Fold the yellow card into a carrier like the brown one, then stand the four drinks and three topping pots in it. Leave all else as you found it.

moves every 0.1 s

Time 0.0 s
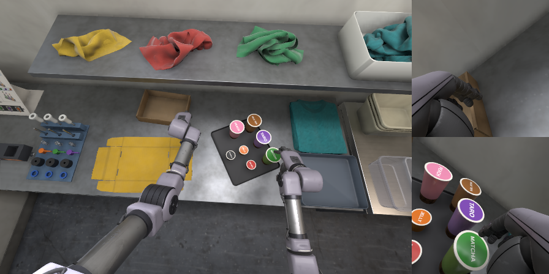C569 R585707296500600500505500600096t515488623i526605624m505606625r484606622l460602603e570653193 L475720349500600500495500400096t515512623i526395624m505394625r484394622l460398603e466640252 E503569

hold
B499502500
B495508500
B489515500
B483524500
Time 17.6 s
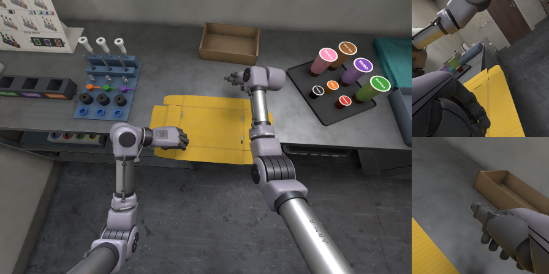C569 R534671370481598494472500596000t564596580i524580605m505584611r486579606l467569591e544622270 L475671303534594504407534489000t514452619i521445624m505445623r488441622l469440609e436653224 E503569

R500511498 L500519500
R500514497 L500518500t500507502
R500514497 L500513499502500500500
R500514498 L500510498507500500500t500499500
R500513499 L500509497510500499500t500499500i500501500
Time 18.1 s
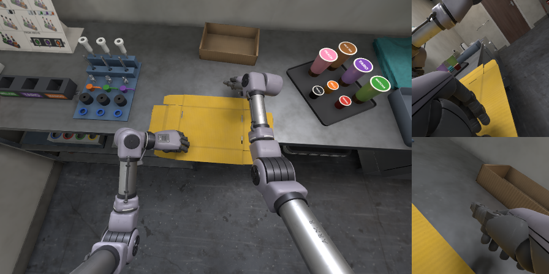C569 R534677369481598494472500596000t565596580i524580605m505584611r486578606l467569591e544623269 L475678303534594507407535491011t514467624i522440626m505441625r488441622l469440609e437654221 E503569

R500514499 L500508496512500499500t500498500
R500511500 L499506497510500500500t501499501
R500506500 L499504499506500500500t501499501
Lt501499501i500501500
hold
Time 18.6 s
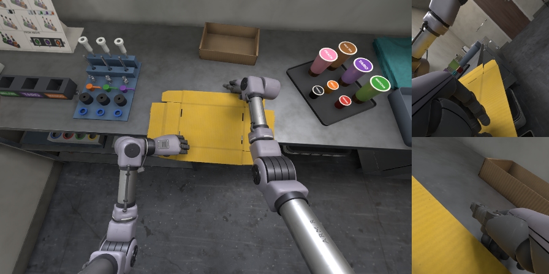C569 R534682369481598494472500596000t565596580i524580605m505584611r486578606l467569591e545622270 L475681302535592520407537496009t515465624i521441626m505441625r488441622l469440609e436655215 E503569

R500500500
R500500498 L501499500499500500500
R500500495 L501498501497500500500
R499500490 L500497501495500500500
R498501484
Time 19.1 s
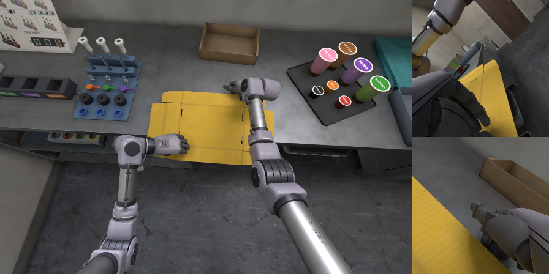C569 R534682368481598494472500596000t565596580i524580605m505584611r486578606l467569591e544625267 L475681302535592517407536495007t515464625i521442626m505441625r488441622l469440609e436654217 E503569

R498501481 Lt500501500
R498501482
R499500487 L501499501498500500500
R500500493 L501495503493500501500
L503490507490501501500
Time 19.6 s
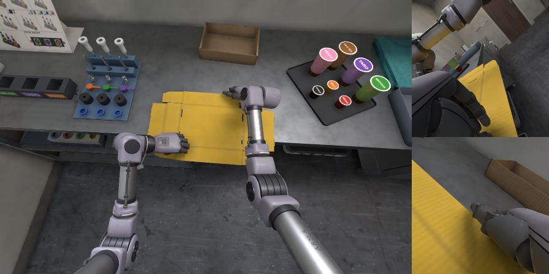C569 R533682360481598495472500596000t565596580i524580605m505584611r486578606l467569591e542633260 L475680302535593511407536492008t515464625i521442626m505441625r488441622l469440609e436654219 E503569

L510483516492502501500
L519481524495503500500
L527487531498505500500
L530494536499506500500
L532497538500506500500
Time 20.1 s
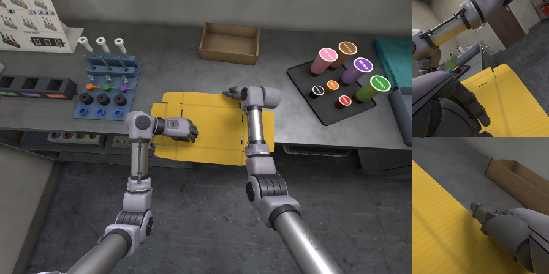C569 R533682360481598494472500596000t565596580i524580605m505584611r486578606l467569591e542633260 L485673315534594501406534496008t515465625i521442626m505441625r488441622l469440609e448650238 E503569

L530500537500505500500
L527507532501505500500
L522512525
L516515513501502500500
L508515503
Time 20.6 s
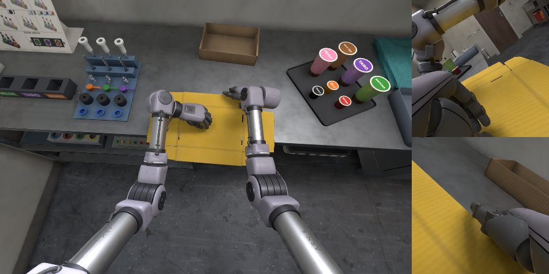C569 R533682360481598495472500596000t565596580i524580605m505584611r486578606l467569591e542633259 L497677330535594498406535503007t516464624i521442626m505441625r488441622l469440609e457640254 E503569

L501516499t499501500
L499519498t498504501
L499520497t497507502
L499519496t496511504
Lt495516505m500501500
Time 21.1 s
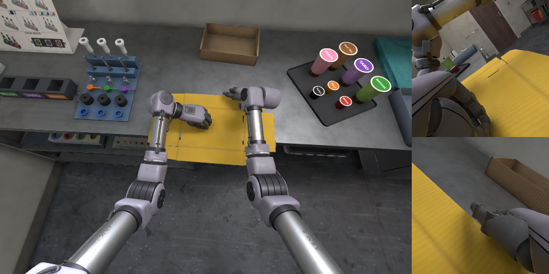C569 R533683360481598494472501596000t565596580i524580606m505584611r486578606l467569591e543633260 L496680330535594499406535503000t518453620i521441626m505441626r488441622l469440609e456640255 E503569

Lt494519506
Lt493522506
Ri500500498m500501500 L503514495499499501500t493525506m500503499
Lt492527506
Lt491530506
